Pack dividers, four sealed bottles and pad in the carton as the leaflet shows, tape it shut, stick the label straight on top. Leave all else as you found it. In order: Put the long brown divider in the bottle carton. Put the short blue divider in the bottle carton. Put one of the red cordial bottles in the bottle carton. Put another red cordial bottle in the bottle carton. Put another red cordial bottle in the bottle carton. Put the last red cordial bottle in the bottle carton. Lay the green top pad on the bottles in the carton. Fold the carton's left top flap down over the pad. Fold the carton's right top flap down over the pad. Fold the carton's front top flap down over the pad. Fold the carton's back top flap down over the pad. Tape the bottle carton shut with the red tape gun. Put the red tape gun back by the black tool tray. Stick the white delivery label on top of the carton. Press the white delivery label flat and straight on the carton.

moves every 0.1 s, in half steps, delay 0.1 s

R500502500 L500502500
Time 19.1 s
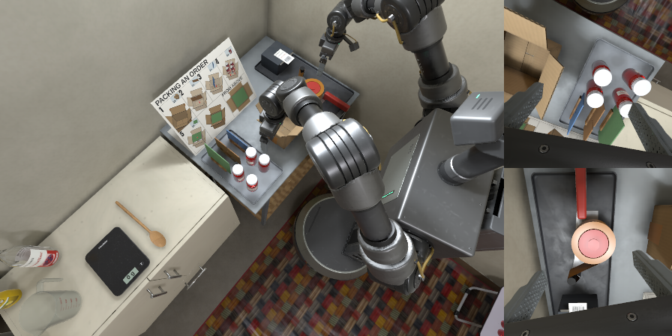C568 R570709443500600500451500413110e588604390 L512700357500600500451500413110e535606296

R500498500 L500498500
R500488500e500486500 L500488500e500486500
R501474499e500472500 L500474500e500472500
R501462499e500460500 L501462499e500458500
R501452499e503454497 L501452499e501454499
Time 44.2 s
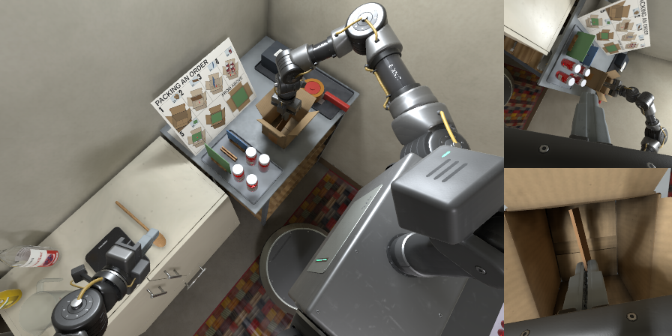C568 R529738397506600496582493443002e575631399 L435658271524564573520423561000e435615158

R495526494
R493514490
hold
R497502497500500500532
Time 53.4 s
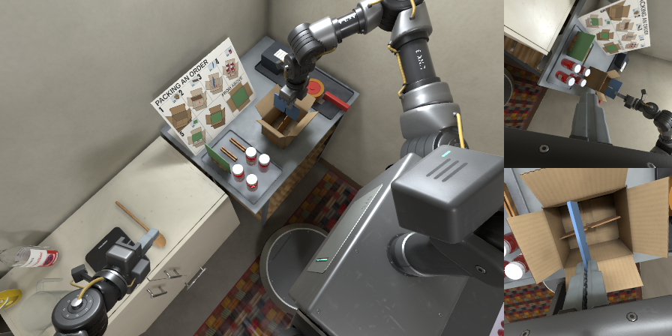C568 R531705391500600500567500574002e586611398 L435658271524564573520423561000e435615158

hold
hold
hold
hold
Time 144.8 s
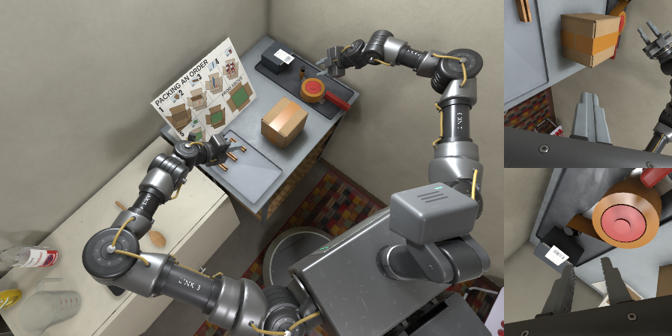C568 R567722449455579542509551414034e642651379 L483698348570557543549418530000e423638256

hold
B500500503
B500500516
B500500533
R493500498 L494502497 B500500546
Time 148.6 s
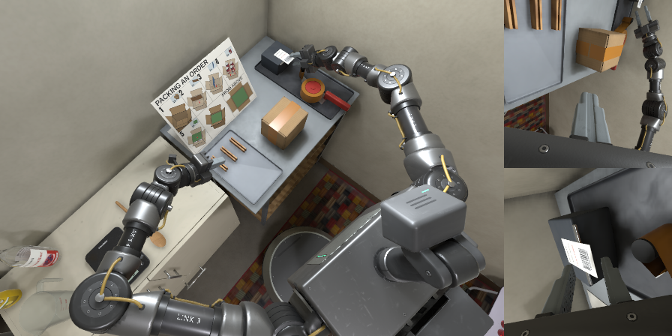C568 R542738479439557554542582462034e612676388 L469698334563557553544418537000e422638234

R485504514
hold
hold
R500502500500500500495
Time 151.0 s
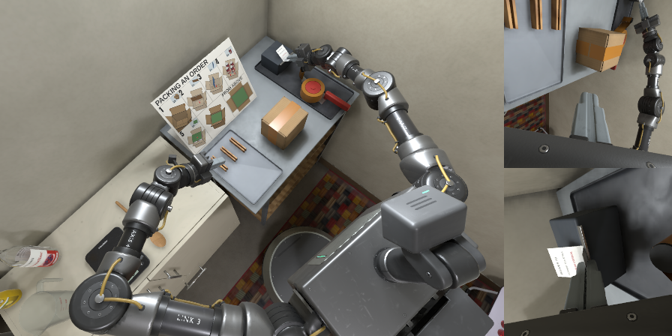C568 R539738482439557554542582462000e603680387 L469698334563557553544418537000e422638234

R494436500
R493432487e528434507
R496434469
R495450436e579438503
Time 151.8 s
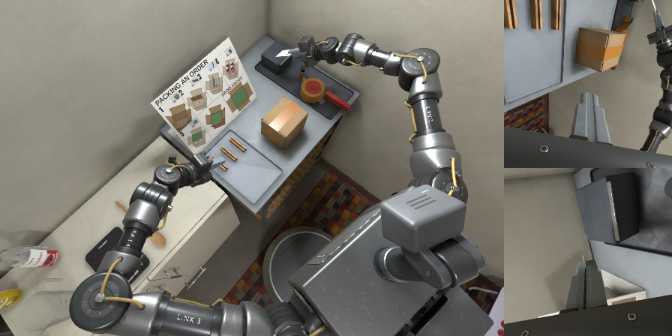C568 R537716466438556555541583462000e625658388 L469698334563557552544418537000e422638234

R495484382501500504500
R494482385
R496484384501498501500
R494482385503498503500
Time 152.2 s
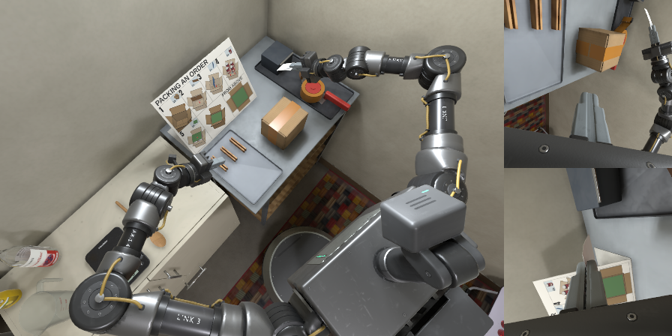C568 R536712442437554556540584464000e637654385 L469698334563557553544418537000e422638234

R494484385e516484494
R496484384500500503500e504478496
R494484388503500503500e493476498
R497488405
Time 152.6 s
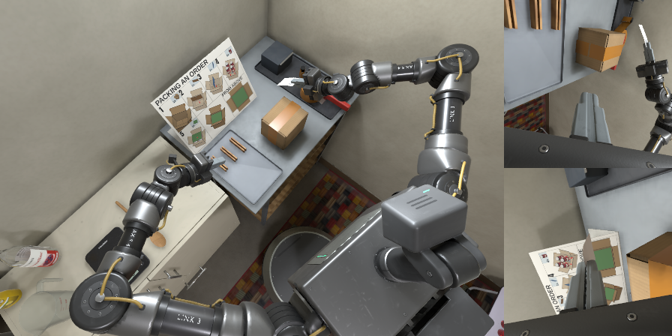C568 R536708419436551557538586465000e641651384 L469698334563557553544418537000e422638234

R496490428
R497496459
hold
hold
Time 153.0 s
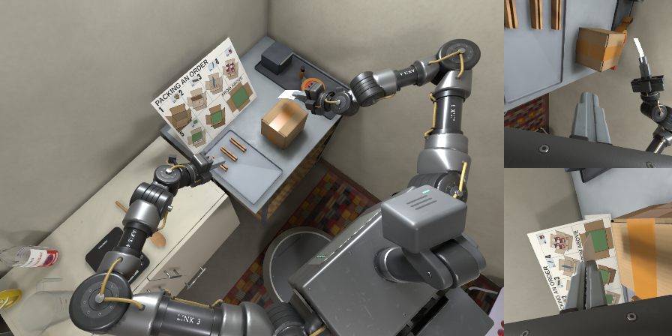C568 R535705403435550558537587467000e638647384 L469698334563557553544418537000e422638234

hold
R500502500
R497508491501500501500 L511504512
R491518478 L530510538499498501500
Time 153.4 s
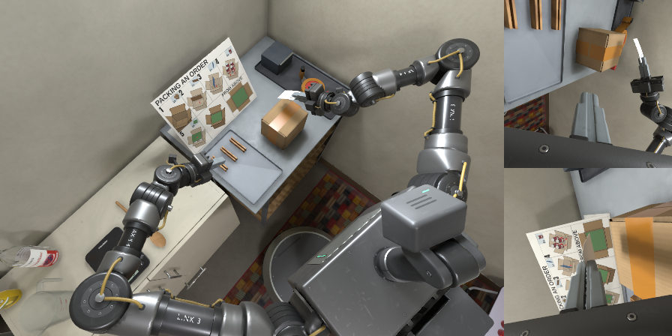C568 R535705403435550557537586466000e638647384 L469698334563557553544418537000e422638234

R487528468503500503500 L549516564497496503500
R487532468 L562520582497494503500
R490534468503500503500 L569522589497494503500e536504595
R490532468 L569520586499492501500e543504596
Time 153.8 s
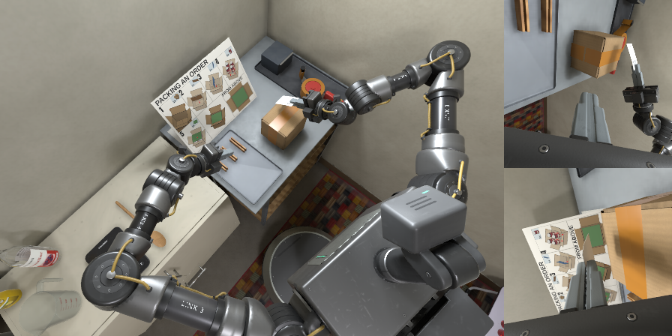C568 R533709398435548558536587468000e634650385 L478701345561559553544419539000e425639247

R493532471503500503500 L569518586500492503500
R495532480504500504500 L569520586498492504500
R499532490503500506500 L567520587497494503500
R503530497503500506500 L567520587497494503500
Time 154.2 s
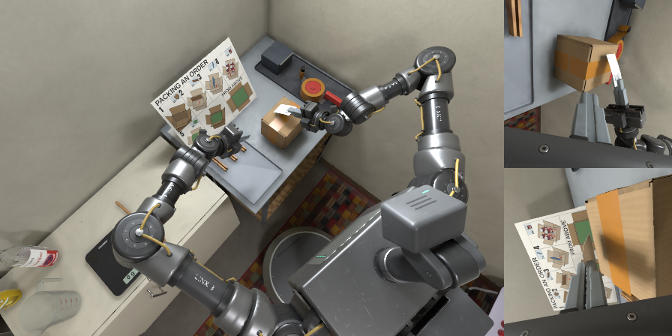C568 R531716392434545560534589470000e633662387 L493705365557561555544421543000e438642271

R501524499505498506500 L569520586498494504500
R503520497505500506500 L568520585498492504500e578514581
R504516496505500506500 L565522582e581518575
R504514496505500506500 L562528579499494501500
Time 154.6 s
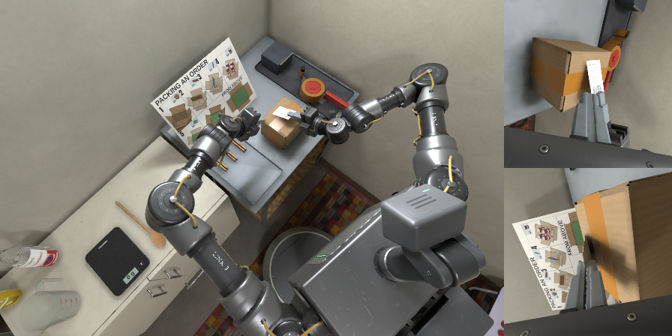C568 R532721392432542561530591472000e638677385 L507709383554563556544423546000e453646288

R503514497507500507500 L554538570499494501500
R503512497507500507500 L549548558
R504510499 L538552547
L530550535
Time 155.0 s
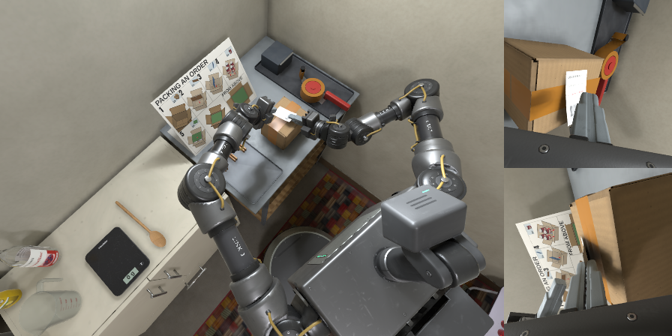C568 R533724391431537562527593475000e640687382 L517715395552564556543423548000e464652296

R499502499501500501500 L519544523
L510540510
L501534501
L499528499
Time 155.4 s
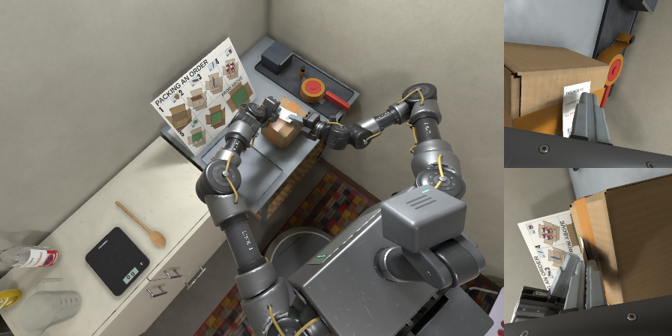C568 R533724391430536562526593476000e641690381 L522725401552564557543423548000e472661301

R500502500500500500510 L499520499
R500502500500500500508
hold
hold
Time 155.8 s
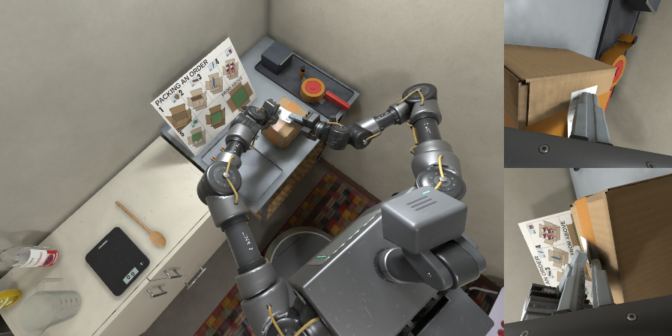C568 R533724391431536563526593476010e640690381 L522727401552563557542422547000e472663301

hold
hold
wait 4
R497504503
hold
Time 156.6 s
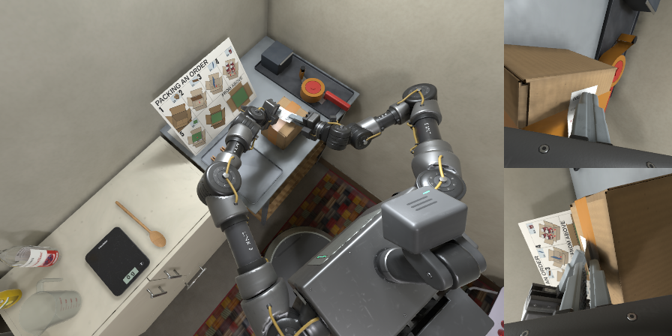C568 R533724391431536563526593476007e640690381 L522727401552563558542422547000e472663301

hold
hold
R514502495e509496497
R529500487499500499500e521496494
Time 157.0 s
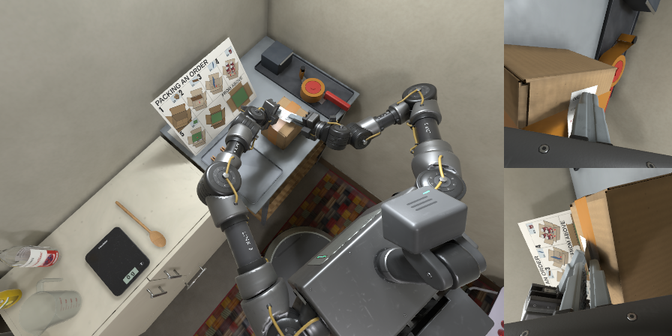C568 R533724391430536562526593476007e640690381 L522727401552563558542422547000e472663301

R540496487496500496500e536482494
R540492496497500494500e540460496 L500512500
R532484511495500494500e535414506 L500504500497500503500
R526480525493498493504e531384507 L500494500
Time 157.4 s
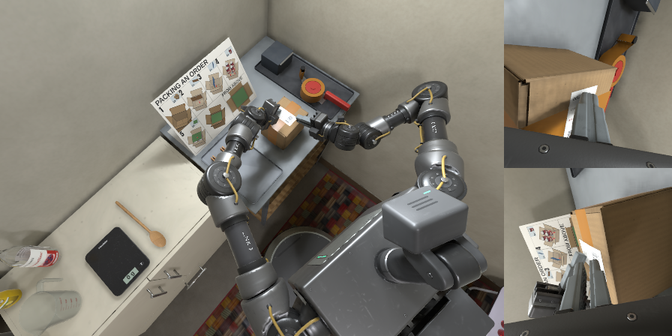C568 R541722389431539562529592474007e646686380 L522727401552563557542423547000e472663301

R530476538492500491500 L516492485
R535474544490500490514 L538494465
R534468548490502490500 L537506463
R531466554490502490516 L518518481
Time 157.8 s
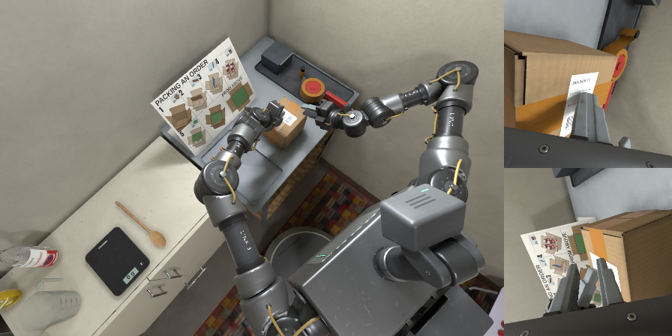C568 R546716397433545559534589470023e652665381 L527726396551564557543423548000e471660301

R526464560490502490500 L503522494
R522464565490500490513 L499514501
R519464562493500490500 L499506501
R516468553495500491500 L500494500e504486502
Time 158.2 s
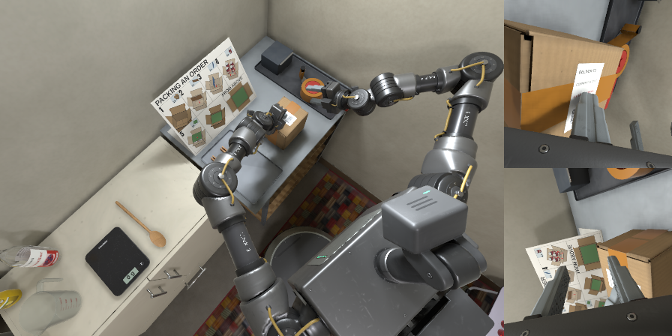C568 R552707410437554556540584464050e658652377 L528727395552564557543423547000e470660300

R511478536496500496500 L515490486e503476500
R504490516e504488496 L535492467
L534508466
L519518482
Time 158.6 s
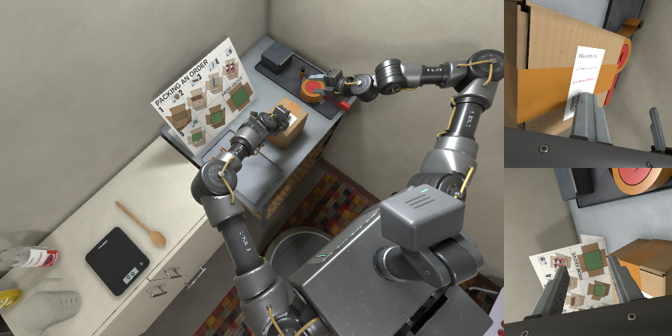C568 R553704415438556555541583462050e658649376 L533725391551564557543423548000e469656300

L504524496
hold
hold
hold
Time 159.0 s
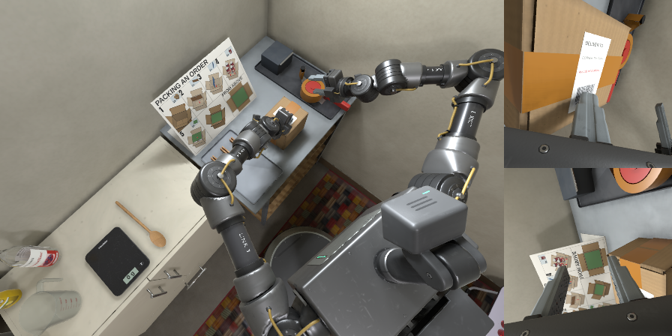C568 R553704415438556555541583463050e658649376 L533727390552564557543423547000e469658300

hold
L496480498
L489446491499500501519
L471416475
